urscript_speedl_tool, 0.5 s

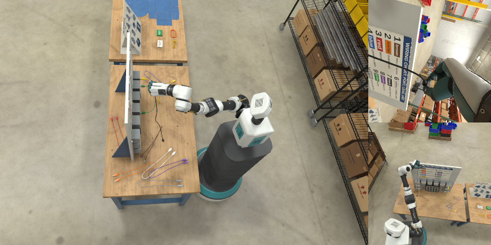R -35 1205 840, -39 46 80, -90 -1 -44, 3, tips 15 33 124, 16 57 125, 7 45 63, -10 43 56, -22 42 51. Base. Camera 1968, 11 88 45, 99 -12 0

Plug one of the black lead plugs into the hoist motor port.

speedl(in_tool([0.001, -0.150, 0.051, 0.28, 0.00, 0.15]), a=5)
rq_move(255)
set_thumb([-0.003, -0.018, 0.010])
set_index([-0.004, 0.017, 0.011])
set_middle([0.000, 0.000, 0.000])
set_ring([0.000, 0.000, 0.000])
set_little([0.000, 0.000, 0.000])
set_base([0.000, 0.000, 0.000])
